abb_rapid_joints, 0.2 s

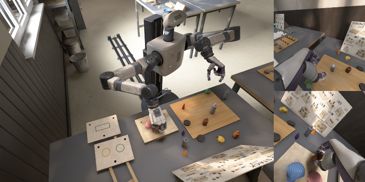R joints 62 99 -48 114 76 -72 40, 452 -507 87, 0 0 -100, 94 -35 0, 19, tips 15 30 124, 24 64 125, 6 64 125, -10 43 56, -22 42 51. L joints 113 11 -81 107 67 -98 134, 501 -90 213, 29 -45 -85, -86 -51 -2, 29, tips 16 -16 124, 15 -77 126, 6 -43 74, -10 -40 66, -21 -39 60. Torso joints 470. Base. Camera 778 -874 878, -57 41 -71, 65 76 -8
T_ROB_R: MoveAbsJ [61.6,98.5,-48.1,114.2,76.3,-71.8,40.0], vmax, fine, tool0;
T_ROB_R: g_MoveTo 19.1;
T_ROB_R: Set_thumb [15.1,30.1,124.1];
T_ROB_R: Set_index [23.6,64.0,125.1];
T_ROB_R: Set_middle [5.7,64.2,125.2];
T_ROB_R: Set_ring [-10.3,42.6,56.0];
T_ROB_R: Set_little [-21.8,41.9,51.1];
T_ROB_L: MoveAbsJ [112.9,11.0,-80.5,106.6,66.8,-98.0,134.0], vmax, fine, tool0;
T_ROB_L: g_MoveTo 28.8;
T_ROB_L: Set_thumb [15.5,-16.4,124.4];
T_ROB_L: Set_index [15.4,-77.0,125.5];
T_ROB_L: Set_middle [6.4,-43.4,74.3];
T_ROB_L: Set_ring [-9.8,-40.5,66.0];
T_ROB_L: Set_little [-21.3,-39.0,59.9];
Set_torso [469.7];
Set_base [0.0,0.0,0.0];

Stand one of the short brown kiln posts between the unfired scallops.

T_ROB_R: MoveAbsJ [60.8,99.2,-49.4,114.7,75.7,-69.3,40.8], vmax, fine, tool0;
T_ROB_R: g_MoveTo 3.9;
T_ROB_R: Set_thumb [16.0,41.5,120.9];
T_ROB_R: Set_index [22.7,58.6,123.8];
T_ROB_R: Set_middle [6.3,57.3,122.3];
T_ROB_R: Set_ring [-10.5,42.9,55.8];
T_ROB_R: Set_little [-21.4,41.8,51.0];
T_ROB_L: g_MoveTo 28.6;
T_ROB_L: Set_thumb [15.5,-16.8,124.2];
T_ROB_L: Set_index [15.0,-77.3,125.6];
T_ROB_L: Set_middle [6.4,-43.4,74.4];
T_ROB_L: Set_ring [-9.8,-40.5,66.1];
T_ROB_L: Set_little [-21.0,-39.0,60.0];
Set_base [0.0,0.1,0.0];
